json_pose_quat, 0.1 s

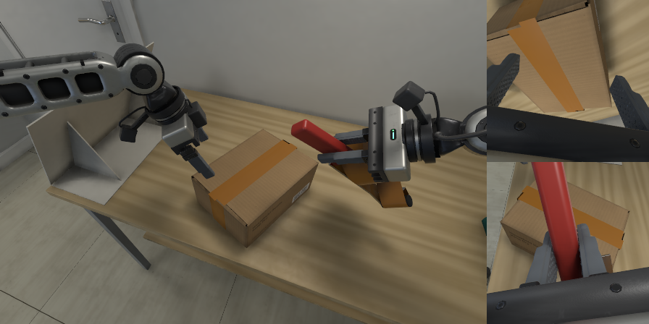R 417 -150 254, 36 77 -53, 92 -21 32, 22. L 467 83 194, 7 -35 -94, 98 22 -1, 100. Base. Head 0 49. Camera 119 0 561, 66 0 -75, 0 -100 0
{"right": {"position": [0.417, -0.150, 0.254], "rotation": [0.177, -0.634, -0.602, -0.452], "gripper": 0.022}, "left": {"position": [0.467, 0.083, 0.194], "rotation": [0.137, 0.616, 0.767, -0.116], "gripper": 0.100}, "base": [0.000, 0.000, 0.000], "head": [0.000, 0.849]}

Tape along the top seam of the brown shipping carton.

{"right": {"position": [0.424, -0.212, 0.236], "rotation": [0.151, -0.721, -0.573, -0.359], "gripper": 0.000}, "left": {"position": [0.475, 0.049, 0.188], "rotation": [0.147, 0.544, 0.820, -0.100]}}
